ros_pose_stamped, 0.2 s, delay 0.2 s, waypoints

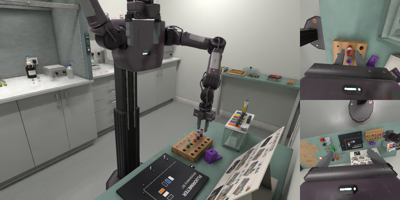R 391 -267 586, 0 0 -100, 0 100 0, 110. L 443 139 89, 0 0 -100, 100 9 0, 33. Base. Camera 904 -712 639, -68 63 -38, 68 74 2
right_pose: {position: {x: 0.3915, y: -0.2672, z: 0.5865}, orientation: {x: 0.000, y: -1.000, z: -0.001, w: 0.000}}
right_gripper: {position: 0.1100}
left_pose: {position: {x: 0.4429, y: 0.1385, z: 0.0887}, orientation: {x: -0.673, y: -0.739, z: 0.001, w: 0.002}}
left_gripper: {position: 0.0327}
base: {forward: 0.0000, left: 0.0000, turn_left: 0.000}

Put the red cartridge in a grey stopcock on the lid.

right_pose: {position: {x: 0.3917, y: -0.2671, z: 0.5864}, orientation: {x: 0.000, y: -1.000, z: -0.001, w: 0.000}}
left_pose: {position: {x: 0.4431, y: 0.1387, z: 0.0740}, orientation: {x: -0.673, y: -0.740, z: -0.001, w: 0.002}}
left_gripper: {position: 0.0107}
base: {forward: 0.0001, left: 0.0001, turn_left: 0.000}
